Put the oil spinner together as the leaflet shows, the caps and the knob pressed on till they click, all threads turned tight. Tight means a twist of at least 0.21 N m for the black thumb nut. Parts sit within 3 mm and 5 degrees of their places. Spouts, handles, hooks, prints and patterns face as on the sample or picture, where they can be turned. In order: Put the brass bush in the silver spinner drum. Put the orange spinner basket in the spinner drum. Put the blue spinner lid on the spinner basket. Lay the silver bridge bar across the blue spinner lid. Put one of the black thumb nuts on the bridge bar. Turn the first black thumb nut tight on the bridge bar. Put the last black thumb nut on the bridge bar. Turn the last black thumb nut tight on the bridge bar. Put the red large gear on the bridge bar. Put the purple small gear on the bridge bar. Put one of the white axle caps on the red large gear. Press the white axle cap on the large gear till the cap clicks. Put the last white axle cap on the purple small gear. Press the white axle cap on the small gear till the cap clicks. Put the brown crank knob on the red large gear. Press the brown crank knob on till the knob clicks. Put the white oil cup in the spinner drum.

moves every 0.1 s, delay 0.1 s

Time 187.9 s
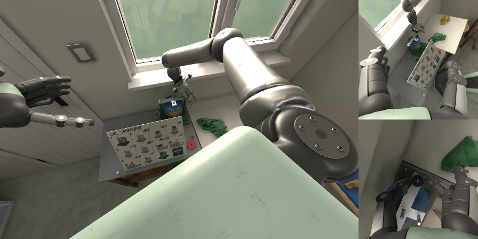C557 R511655404525595521575495434024t500477644i523578645m500519646r477580644e545549353 L428564303553559561565518426126t500576645i523426647m500426647r477426647e363559202

R503499497498447501500e543500496
R503500498499447501500t500499499
R502501500500447501500t500500499
R502501501500451501500t500501500i500510495m500502500r500509495
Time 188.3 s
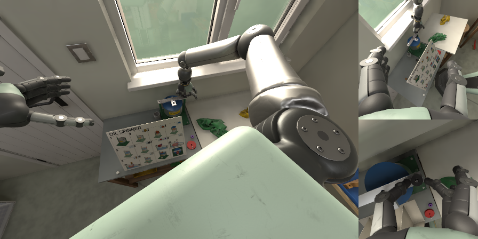C557 R511655403502596527600496506029t500475644i523578645m500521646r477580644e565547352 L428564303553559561565518426126t500576645i523426647m500426647r477426647e362559202

R502501501500469501500i500514492r500513492
Rt500500501i500514492m500502500r500514492
R500499499500498500500i500513491r500511493
Ri500509493m500501500r500508494
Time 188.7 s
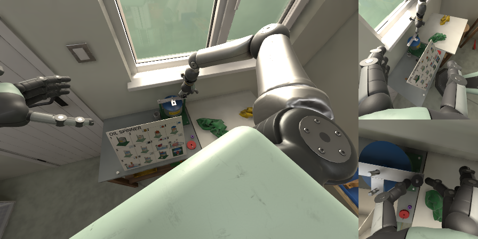C557 R511656404488596526586497551030t500475644i523590639m500522646r477592638e572546350 L428564303553559561565518426126t500576645i523426647m500426647r477426647e362559202

R500499499500501500500t500501500i500509493m500498500r500507494
R500498499500503500500t500504500m500495500
R499498499500506499500i500504497
R499499498500510499500t500499500m500499500e494507502
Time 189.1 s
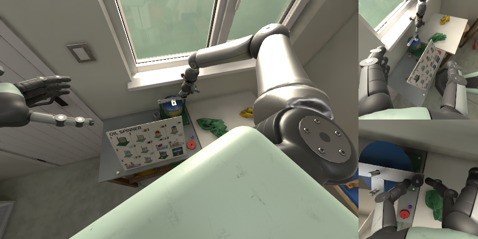C557 R511656404489596525587497550029t500475645i523601630m500521646r477601631e572546350 L428564303553559561565518426126t500576645i523426647m500426647r477426647e362559202

R499499498501516500500t500504499i500499501m500493498r500499501
R499499498501530500500t500509497i500496504m500485494r500494505
R498499497500544500500i500494505
R497498498500552500500i500493506m500489495r500494505
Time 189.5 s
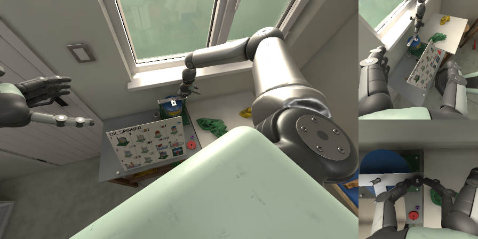C557 R511656404497596528597496524023t500477644i523602630m500517646r477601631e568549351 L428564303553559561565518426126t500576645i523426647m500426647r477426647e362559202

R496498499501553499500t500510497i500492506m500486495r500494505
R496498500504552498500t500512496i500494504m500483493r500493505e450508505
R496498500506551496500t500513495m500480491r500493505
R497498500508548492500t500514494i500495503m500477489e436512497
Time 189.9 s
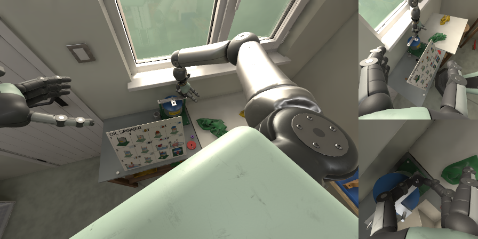C557 R510656404518596523587496450021t500479644i523591638m500517646r477593637e553553353 L428564303553559561565518426126t500576645i523426647m500426647r477426647e363559201

R498499500508544489500t500516494i500494503m500474487r500495503e425512490
R499498500506532491500i500494503
R500497500i500495503
R501497500501503500500t500515494i500494503m500473487r500497502
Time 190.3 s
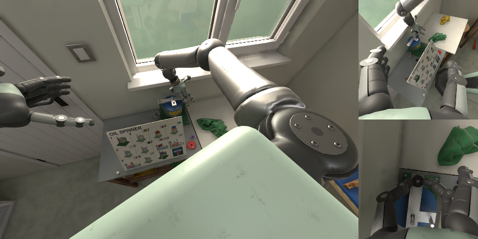C557 R510656404542590514541495409021t500480644i523585642m500518646r477587641e528557350 L428564303553559561565518426126t500576645i523426647m500426647r477426647e363559201

hold
Rt500514495i500498501m500476489
R502497500501499500500t500506498i500501499m500489496r500500499
R503496501502497501500t500499500i500503499m500499500r500501499
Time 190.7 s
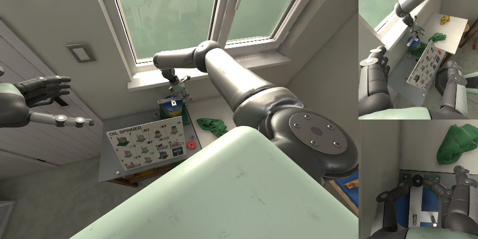C557 R509656404542590514539496408021t500479644i523580644m500518646r477584643e526558350 L428564303553559561565518426126t500576645i523426647m500426647r477426647e362559201

R503496500501493501500m500501500r500502499
R503496499500488501500
R503498498497480505500t500498500m500501499e527486506
R504499499493473510500t500497501i500503498m500503500r500503498
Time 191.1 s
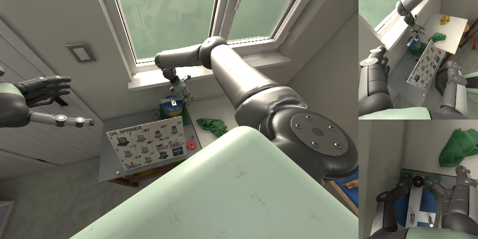C557 R510655405539590519549497413023t500479644i523583643m500519646r477586642e532554352 L428564303553559561565518426126t500576645i523426647m500426647r477426647e363559202

R505501498491469509500t500497501i500510493m500504500r500508495
R504502498493468506500t500497501i500512492r500508494
R502501499496476504500i500513491r500509494
R501500499i500510493r500508494
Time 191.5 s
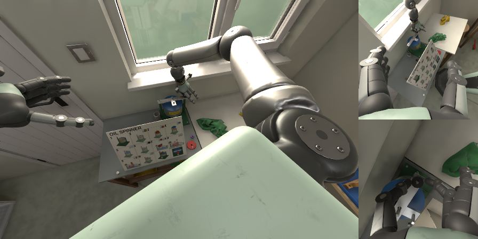C557 R511655404520595522582497442029t500476644i523590638m500522646r477592638e549548353 L428564303553559561565518426126t500576645i523426647m500426647r477426647e362559201

R500500499500498500500r500507494
hold
Ri500503497r500503497
Rt500503500m500497500
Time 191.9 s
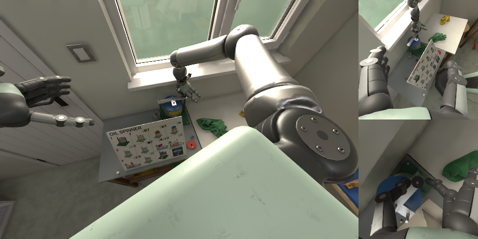C557 R511656405516596523587497450030t500475645i523600631m500523646r477598633e552548353 L428564303553559561565518426126t500576645i523426647m500426647r477426647e363559202

R500500498499500500500t500504500i500502498m500496500
R499501498499501500500t500504500r500505496
Rt500499500m500496500
R501500499500503500500t500502500m500498500
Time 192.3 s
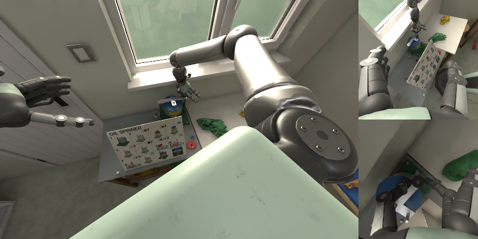C557 R510656404517596522587497450026t500477645i523600632m500520646r477599632e551548353 L428564303553559561565518426126t500576645i523426647m500426647r477426647e362559201

R501499499500504500500t500511496i500500499m500484494r500499500
R500499499501508500500t500520492i500497502m500472487r500495504
R500499499502513499500t500524489i500495504m500467482r500494505
R499499499503515498500t500523490i500495504m500468483r500494505
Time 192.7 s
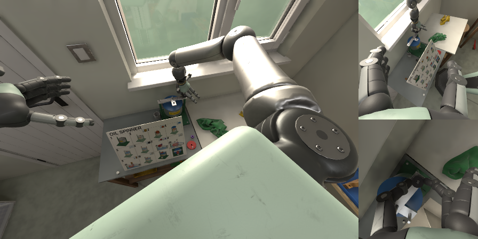C557 R511656404518596521583497444022t500478644i523597634m500518646r477600631e550549353 L428564303553559561565518426126t500576645i523426647m500426647r477426647e363559202

R499498498504516496500t500523490i500496503m500468483r500494505
R499498498505515495500t500522491r500493505
R499498498506514494500i500498501r500493504
R499498499505515494500i500498501r500493504
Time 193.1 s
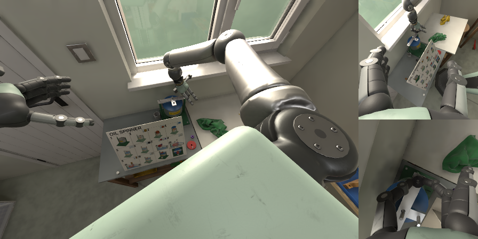C557 R510656404528594521568497426020t500480644i523591639m500517645r477593637e542551353 L428564303553559561565518426126t500576645i523426647m500426647r477426647e363559201

R499498499504516494500m500468483r500493504
R500498499502517496500i500496502r500493504
R500498499501517498500i500495503r500493504
R501498499501512500500
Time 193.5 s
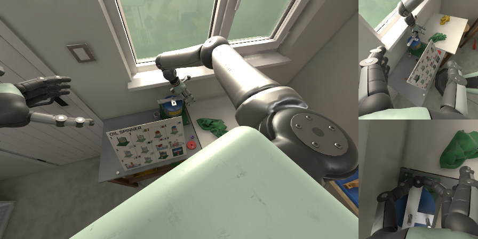C557 R510656404540590517546496411020t500481644i523587641m500518646r477583643e529557351 L428564303553559561565518426126t500576645i523426647m500426647r477426647e363559201

R501498499501506500500i500495502m500466482r500497501
R501498499500502500500
hold
Rt500519492i500497501m500469484r500499500
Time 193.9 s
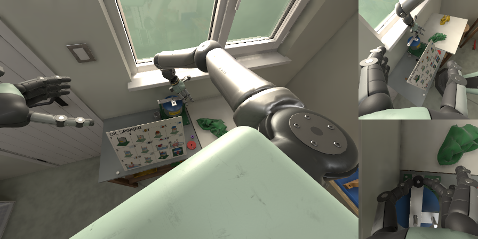C557 R510656404542590514540496408020t500481644i523582643m500518646r477579645e527557350 L428564303553559561565518426126t500576645i523426647m500426647r477426647e363559201

Rt500509497i500499501m500485494
Rt500499500i500501500m500499500r500501500
Rm500501500r500501500
R501499498t500499500
Rt500499500
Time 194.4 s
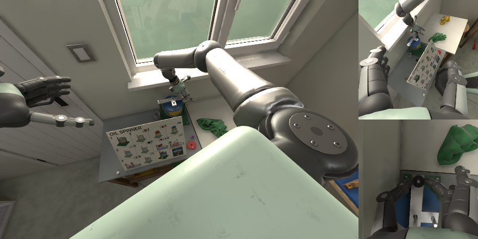C557 R510656405542590514539496408025t500479644i523581644m500521647r477579645e527558350 L428564303553559561565518426126t500576645i523426647m500426647r477426647e363559201

Rt500498500m500501500
Rt500495500i500504498m500505500r500504498
Rt500493500i500512493m500507499r500513492
Rt500494501i500513492m500505500r500514492
Rt500497501i500512492m500502500r500513491
Ri500510492r500511492
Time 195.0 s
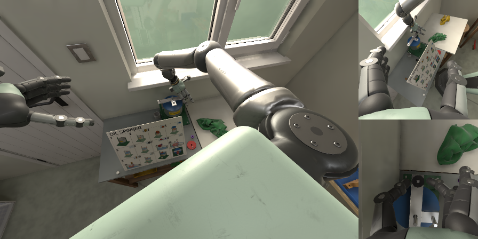C557 R510656404542590514539496408037t500472644i523592637m500527646r477591638e527558350 L428564303553559561565518426126t500576645i523426647m500426647r477426647e363559201

Ri500508493r500509493
hold
R500498498r500504497
R494495495500499500500e491495498
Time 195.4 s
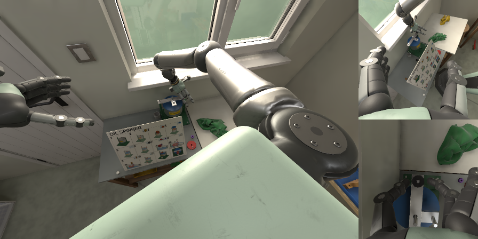C557 R510656404542590514539496408037t500472645i523601630m500526646r477601631e527558350 L428564303553559561565518426126t500576645i523426647m500426647r477426647e363559201

R485491492499498501500i500501499e486490497
R484486489497491502500e496482500
R489482486494483503500e513478503
R500476484492475505500
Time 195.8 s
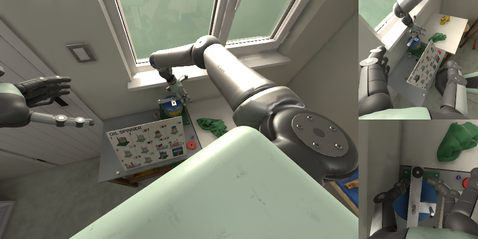C557 R505653402540591515545495411037t500472645i523602629m500526646r477603629e526552350 L428564303553559561565518426126t500576645i523426647m500426647r477426647e363559201

R509470483491469506500
R516467482491466506500
R519466481492464506500
R520467482493463506500
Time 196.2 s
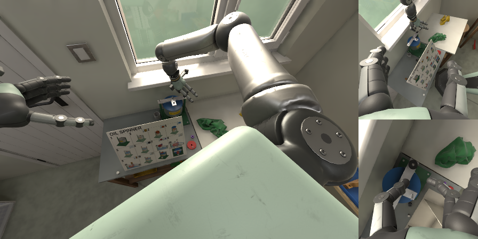C557 R506641395526595518579490439037t500472645i523602629m500526646r477603629e546539352 L428564303553559561565518426126t500576645i523426647m500426647r477426647e363559201

R521468483495463505500
R521469483497463505500
R521469483498463505500
R521469483500464504500
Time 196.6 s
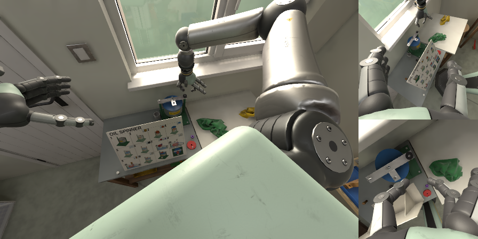C557 R515627387507598521599495491037t500472645i523602629m500526646r477603629e573530347 L428564303553559561565518426126t500576645i523426647m500426647r477426647e363559202

R521470484502465504500
R518474486502469503500
R515479488502475502500
R509487492502484501500
